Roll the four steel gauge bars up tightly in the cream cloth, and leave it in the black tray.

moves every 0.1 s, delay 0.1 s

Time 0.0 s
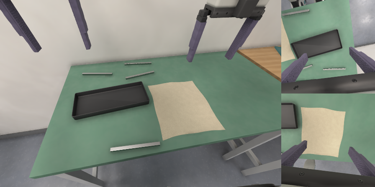C548 R561556339500600500599500511128e610501282 L448542330500600500401500489128e409489268

hold
B500500498
B500500491
B500500482
B500500473
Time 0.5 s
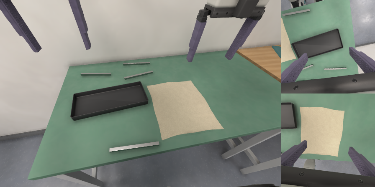C548 R561556339500600500599500511128e609501283 L448542330500600500401500489128e409489267

R501500500 L501500500 B500500465
B500500457
R501500499 L501500500 B500500450
B500500443
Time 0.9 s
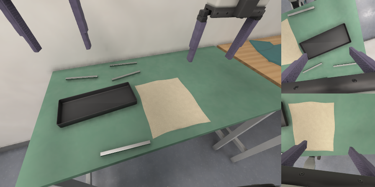C548 R562556339500600500599500511128e610501282 L448542330500600500401500489128e409489268

L501500501 B500500437
B500500432
R501500500 B500500428
B500500425
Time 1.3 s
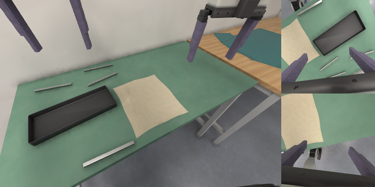C548 R562556338500600500599500511128e610501282 L449542331500600500401500489128e409489268

B500500422
B500500421
B500500421
B500500422
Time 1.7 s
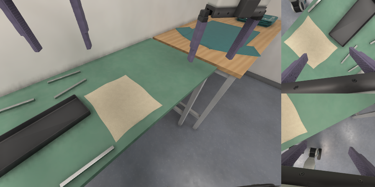C548 R562556338500600500599500511128e608501285 L449542331500600500401500489128e408489265

B500500423
B500500426
B500500429
B500500434
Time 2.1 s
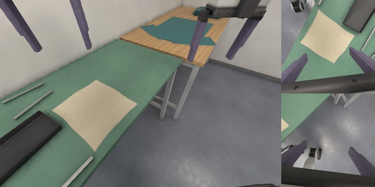C548 R562556338500600500599500511128e610501282 L449542331500600500401500489128e409489268

B500500440
B500500446
R499500500 B500500452
B500500460
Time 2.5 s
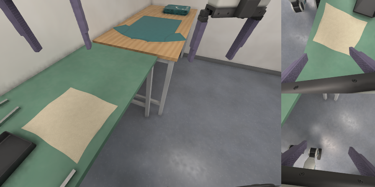C548 R562556338499600500599500511128e609501284 L449542331500600500401500489128e408489266

L499500499 B500500468
R499500500 B500500477
B500500485
R499500501 L499500500
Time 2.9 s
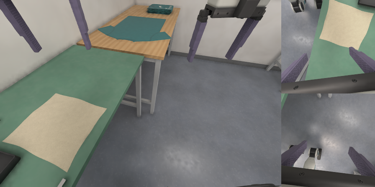C548 R561556338500600500599500511128e610501282 L448542330500600500401500489128e409489268

R499500501 B509500499
B524500500
B537500500
B543500500
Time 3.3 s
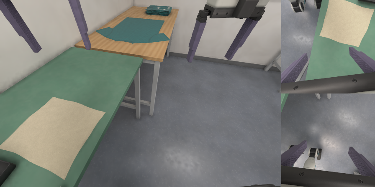C548 R561556339500600501599500511128e610501282 L448542330500600501401500489128e409489268

B540500500
B528500499
B511500501
B500500512
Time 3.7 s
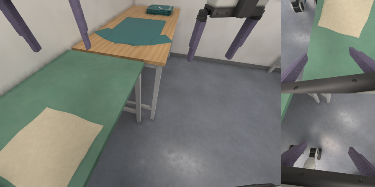C548 R561556339500600500599500511128e610501282 L448543330500600500401500489128e409489267

B497500529
R498499500 L498500500 B498500545
L498501501 B500500556
B500500560
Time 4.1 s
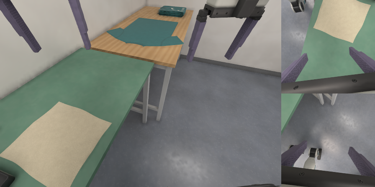C548 R561556339500600500599500511128e610501282 L448543330500600500401500489128e409489267

R500500500 B500500557
B500500547
B501500532
B501500514
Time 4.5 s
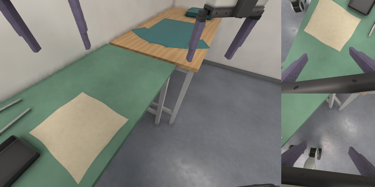C548 R561556339500600500599500511128e610501283 L448542330500600500401500489128e409489267

R502500499 L501500501
R502500499
hold
L500500500
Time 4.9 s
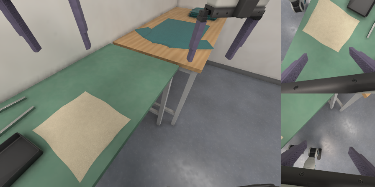C548 R561556339500600500599500511128e610501282 L448542330500600500401500489128e409489268

hold
hold
R497503502500502500460 L489506500501492500460
R494506503500503500460 L478512499502485500460
R492508504500504500460 L474515499502483499460
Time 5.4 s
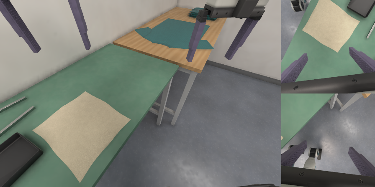C548 R561556339500600500600500510128e609501283 L446543330500600501401500484128e407489267

R492510505500505500500 L475514500501482499500
R491511506500505500460 L475514499501482499500
R489511507500505500460 L474514499502482500460e485503488
R489511506500506500473 L474514499502482500460e487502488
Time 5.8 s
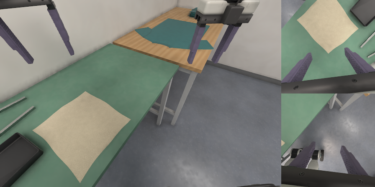C548 R556561341500600500600500502057e606502286 L434551330501600504411502455088e397492261

R490512506500506500500 L475514499502483500460e486506490
R490512506500506500500 L475514500502483500460e483513492
R489512506501506500500 L475514500501482500460e483514493
R489511507501505500500 L475514499501482499479
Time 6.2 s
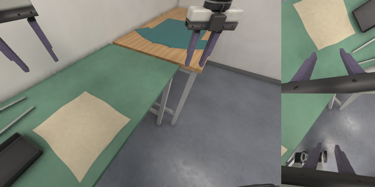C548 R552566344500600500600500493040e602503289 L422557330499600507427504432050e390497257

R490511506500505500500 L475514499502483499500e485513491
R489512506500506500500 L474514499502483500500e485516492
R489512507500506500500 L474514499502483500500
R489512507500506501500 L475514499502482500500
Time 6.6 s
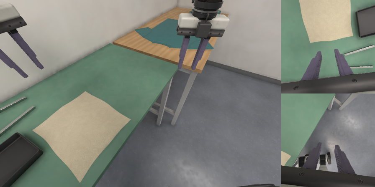C548 R547571347500600500599500485040e599504292 L412562329499600509445507417039e385501254

R490512506500506501500 L475514500502482500500e488515493
R490511506501506500500 L475514500501483500500
R489511507501506500500 L474514499501483499500
R489511506500505500500 L474514499502482500500
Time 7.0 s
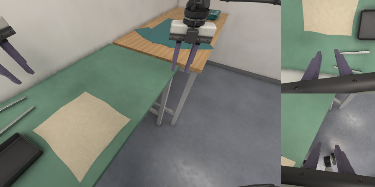C548 R542577350500600500597500475040e594506296 L399570329496599511473509404039e379508250

R489512506500505500500 L475514499502482500500
R489512507500506500500 L475514499502483500500e491516494
R490512506500506500500 L474514499502483500500e492515494
R489512506500506500500 L474514499502482499500
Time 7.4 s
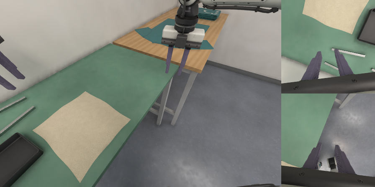C548 R537582353500600500594500466040e588509299 L388576329494599512500512401039e376514246

R490511506501506500500 L475513499502482500500
R490512506501506500500 L474514499502482500500
R490512507500505500500 L474514499502483500500
R489512507500505500500 L474514499502483500500
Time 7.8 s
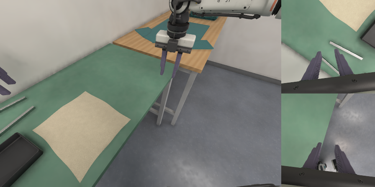C548 R533588356500600500591500458040e583511302 L376582328491599513528515405039e374517244

R489512506500506500500 L475514499502482499500e496512498
R489511506500506500500e487504504 L474514499502482499500
R489511506500506500500e487503503 L474514499502483500500
R490510506501505500500 L475514499502483500500
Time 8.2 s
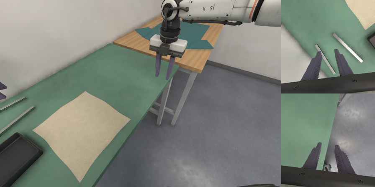C548 R528592358500600500587499451040e579513304 L366588328489599513550517415039e373521244

R492510505501504500500 L475514499501482500500
R493508504500504501500 L475514499501482500500
R494506504500504501500 L477513499502484500500
R496503502 L485508499502491500500
